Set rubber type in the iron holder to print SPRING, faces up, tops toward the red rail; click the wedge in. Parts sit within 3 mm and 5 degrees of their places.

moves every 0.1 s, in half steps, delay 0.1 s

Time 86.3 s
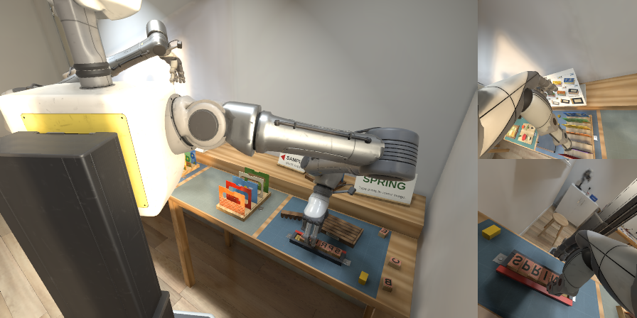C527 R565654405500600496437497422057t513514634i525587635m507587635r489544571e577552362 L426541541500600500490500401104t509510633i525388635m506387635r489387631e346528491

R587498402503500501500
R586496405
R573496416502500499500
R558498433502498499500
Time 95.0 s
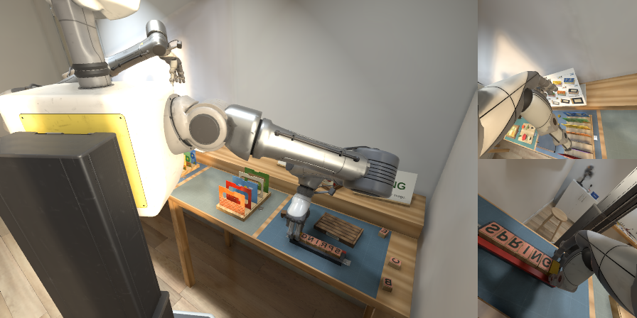C527 R551663419499600499439499421025t515529634i526571635m505569635r489546560e575568370 L426541541500600500490500401104t509510633i525388635m506387635r489387631e346528491

R497500497t503533488
R497496497t504533488
R497494497t504533488
R497492497t504533488
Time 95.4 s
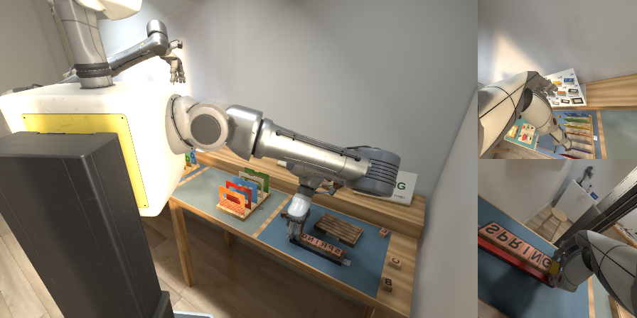C527 R551663419498600499439498421025t515529634i526571636m505569635r489546560e575568370 L427541541500600500490500401104t509510633i525388635m506387635r489387631e346528491

Rt504533488
Rt503533488i497482494m501488495
Rt503532488i496480493m501495499
Rt503532488
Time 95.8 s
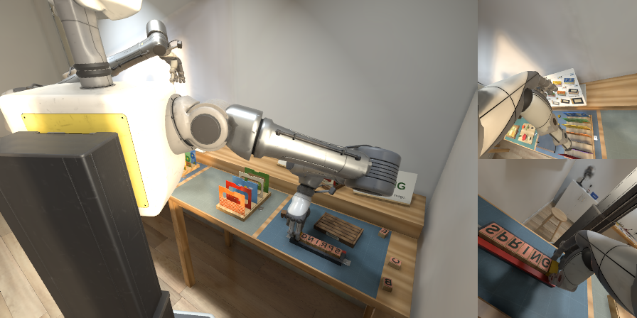C527 R551662420498600499439498421020t515531634i527572636m506563633r489546560e575567369 L426541541500600500490500401104t509510633i525388635m506387635r489387631e346528491

R496498495t503532488
R496502495t503532488i496479493
R496504495t503532488
R496508495t503532488m500496498
R496510495t503532487
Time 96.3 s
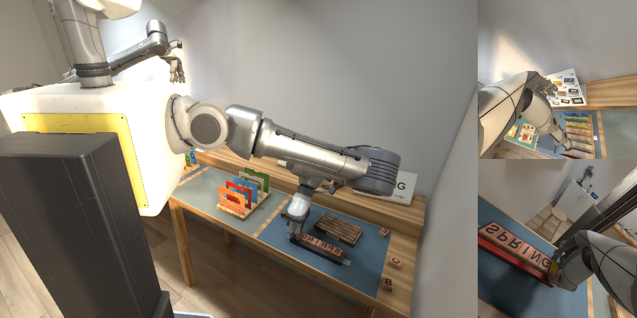C527 R551662420498600499439498421020t515531634i527572636m506562633r489546560e575568370 L426540541500600500490500401104t509510633i525388635m506387635r489387631e346528491

R496512495t504532487
R496514495t503532488
R496514495t503531488i496481494m500493497
Rt503531488
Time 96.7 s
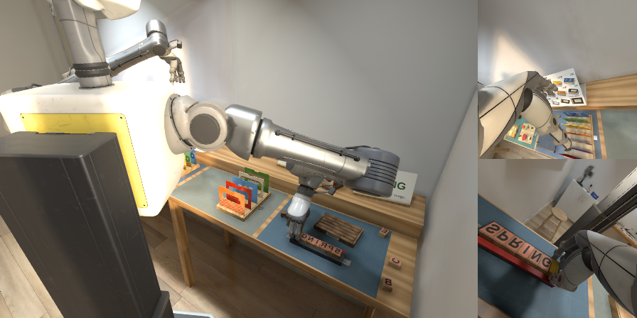C527 R551663420498600499439499421020t515531633i527572636m506562632r489546560e575568370 L426541541500600500490500401104t509510633i525388635m506387635r489387631e346528491

Rt503531488
Rt503531488
Rt503531488
R496508495t503531488
R496504495t503531488
R495500493t503531488
R495498493t503531488
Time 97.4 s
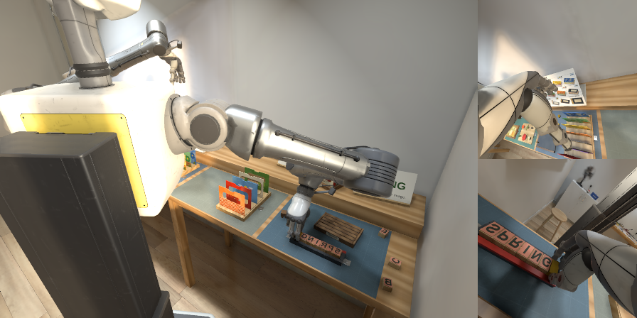C527 R551663420498600499439498421020t515531633i527572636m505562632r489546560e575568370 L426541541500600500490500401104t509510633i525388635m506387635r489387631e346528491

R496496495t503532488
R496494495t503532488
Rt503532488
Rt503532488
Rt503532488
